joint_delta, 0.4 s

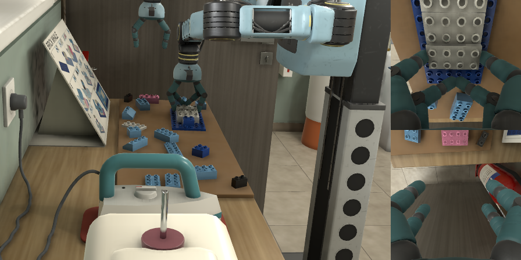R joints 109 57 -102 97 -80 93 -138, 492 -281 192, 0 0 -100, 100 -4 0, 76, tips 18 -46 131, 19 46 131, -19 46 131, -19 -46 131. L joints 90 3 -104 91 -90 76 85, 389 -71 41, 0 0 -100, 100 -4 0, 56, tips 18 34 130, 19 -39 131, -19 -5 124, -19 6 124. Torso joints 657. Base. Camera 583 1559 506, -13 -94 -31, -99 12 6

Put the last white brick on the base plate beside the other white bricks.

R500500500499500500499501t500500500i500500500m500500500r500500500 L493499493498493493501485t500468490i500549481m500514492r500486492 B500500500
